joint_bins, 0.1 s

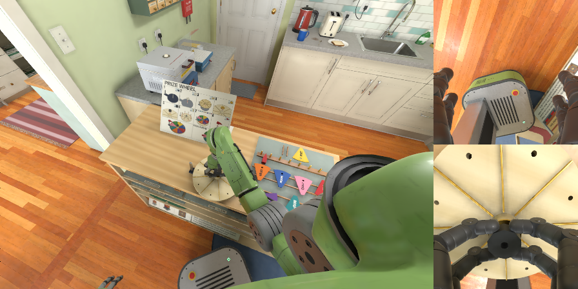R joints -5 -32 85 47 137 125 -113, 451 -139 915, -1 -1 -100, -27 -96 1, 10, tips 19 -14 128, 18 12 128, -18 12 129, -18 -15 129. L joints 68 -19 1 98 151 95 -115, 164 426 684, 0 0 -100, 95 -30 0, 126, tips 18 74 147, 18 -74 147, -18 -74 147, -18 74 147. Torso joints 771. Base. Head -20 52. Camera 102 9 1614, 58 -23 -79, -34 -94 2

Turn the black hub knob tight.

128 129 126 131 127 129 142 0 128 129 127 128 127 127 128 126 127 128 130 127 128 128 128 128 128 128 128 255 128 128 128 128 128 128 128 128 128 128 128 128 128 128 128 128 128 128
